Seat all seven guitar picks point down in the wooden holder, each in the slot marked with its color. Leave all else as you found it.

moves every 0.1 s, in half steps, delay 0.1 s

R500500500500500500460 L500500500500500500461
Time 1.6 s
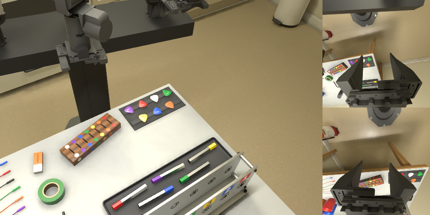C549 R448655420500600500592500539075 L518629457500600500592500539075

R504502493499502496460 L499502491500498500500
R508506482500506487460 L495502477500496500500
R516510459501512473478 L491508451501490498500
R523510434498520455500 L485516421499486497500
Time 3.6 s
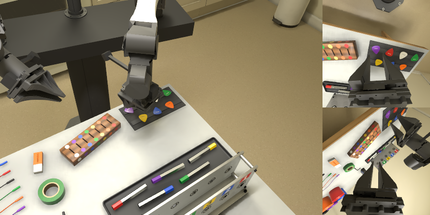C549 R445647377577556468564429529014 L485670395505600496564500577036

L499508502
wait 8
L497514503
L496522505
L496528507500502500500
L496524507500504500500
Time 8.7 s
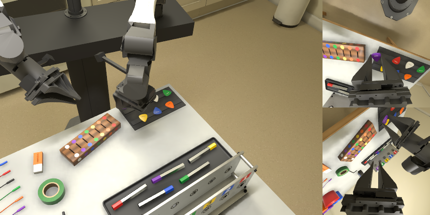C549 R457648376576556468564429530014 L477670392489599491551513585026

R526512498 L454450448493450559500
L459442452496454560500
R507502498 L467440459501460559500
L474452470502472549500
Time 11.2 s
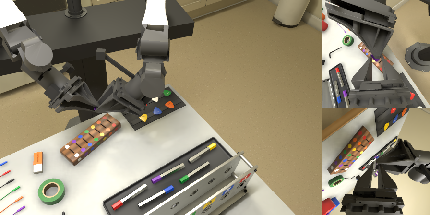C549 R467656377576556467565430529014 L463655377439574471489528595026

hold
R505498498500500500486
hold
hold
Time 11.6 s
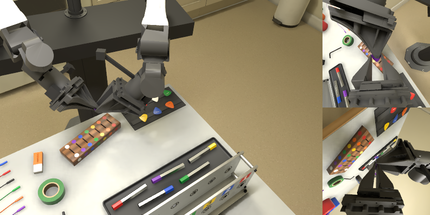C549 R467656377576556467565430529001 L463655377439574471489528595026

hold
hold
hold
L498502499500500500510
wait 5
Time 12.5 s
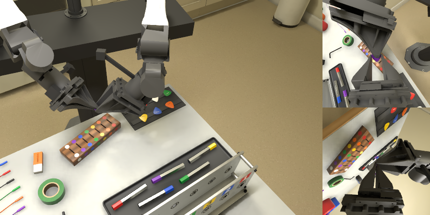C549 R467656377576556467565430529001 L463655377439574471489528595034

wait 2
R503500499 L503500499
R499500497 L508494503
R497504497499498502500 L513488506499502497500
R494510492498498506500 L523486512495506490500
R491516476492494516500 L531494515488516479500
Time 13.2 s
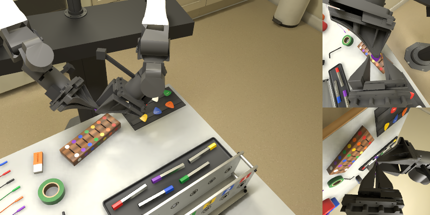C549 R467657376575557467565430530001 L464654377439574471489528595036

R494524456487486532500 L533506515480526466500
R491528446485478545500 L533520515476536458500
R485528446484470554500 L535530514476542452500
R471524454485466556500 L538532513479546451500
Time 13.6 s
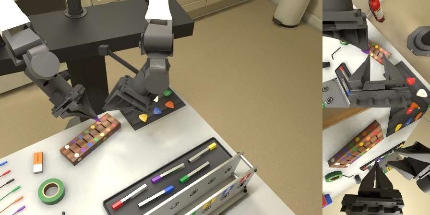C549 R465661368564570469575450543001 L470658381453584473516539591036

R462518462486460559500 L539538515481548449500
R457510473490460556500 L542542519487550451500
R450502474493458552500 L545542522491552451500
R455502483496462543500 L550534521495552452500
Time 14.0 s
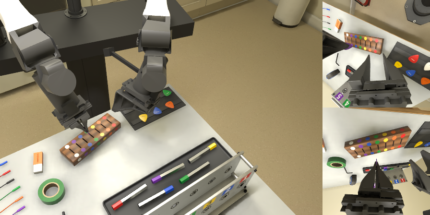C549 R460663362544586475575480564001 L478663384471592473552538576036

R472508490500470532500 L554528521497552453500
R482518490500482519500 L557522519499554453500
R497526490 L556516517503554454500
R504526493501496503500 L549514512505548461500
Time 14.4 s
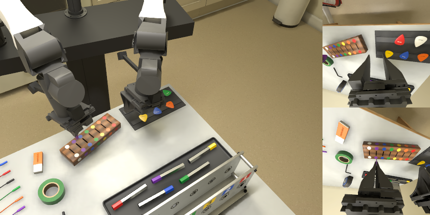C549 R453665359528594481562497578001 L489669388496597477587515547036

R506520494 L539518505504538470500
R506514496 L525522502503524480500
R503508499 L511520498501512490500
L503516499
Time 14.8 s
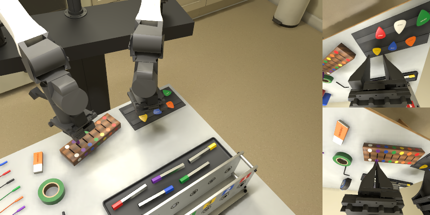C549 R454668358528594482561497579001 L496671389509597478596497526036

hold
hold
hold
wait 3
L498512499
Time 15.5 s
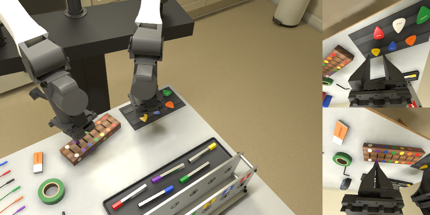C549 R454667358528594482561497579001 L496672389509597478597496525036

R504508501 L497518497
R506512502 L497522497
R504516501500498500500 L497522497501500498500
R502518505 L499522496
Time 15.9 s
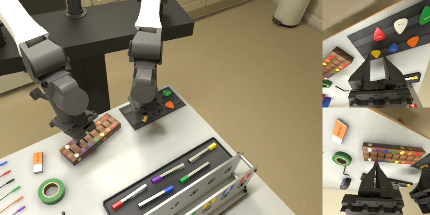C549 R455668358528594481561497579001 L496675388510597479597496525036

R500518506 L499524497
R501518504 L500524500
R499518504500500500500 L502520501
R501518503 L497520501
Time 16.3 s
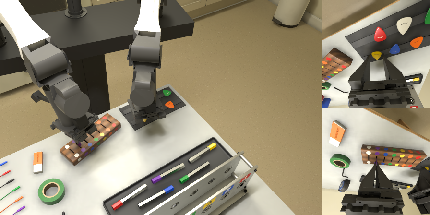C549 R454671358528594482561497579001 L497677388510597478597496526036

R502518505 L497520503502502501497
R504512501
R504508501 L495520502502500501497
R504508499
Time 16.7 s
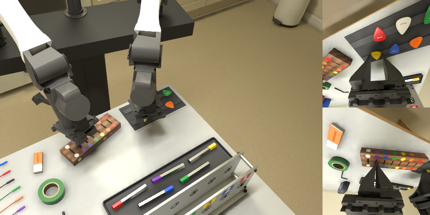C549 R454673359528594482561497579001 L496677388510597478597495525031

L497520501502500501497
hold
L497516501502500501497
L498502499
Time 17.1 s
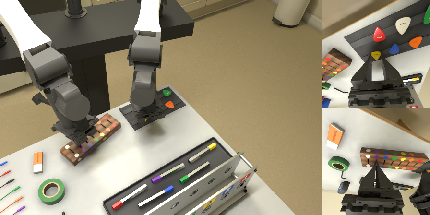C549 R454673359528594482561497579001 L496677388510597478597495525026

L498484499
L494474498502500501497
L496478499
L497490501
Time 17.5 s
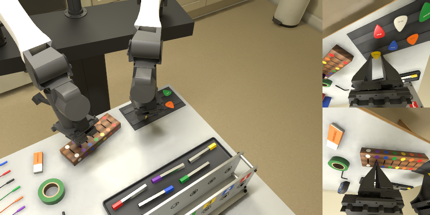C549 R454673359528594482561497579001 L496672387510597478597495525026

hold
L497504501500500500507
hold
hold
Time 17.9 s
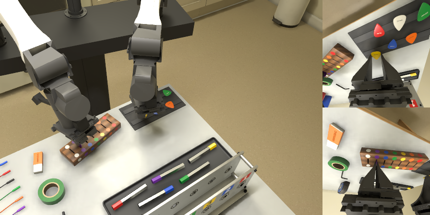C549 R454673359528594482561497579001 L496672388511597479597495525026

L497500501
hold
hold
hold
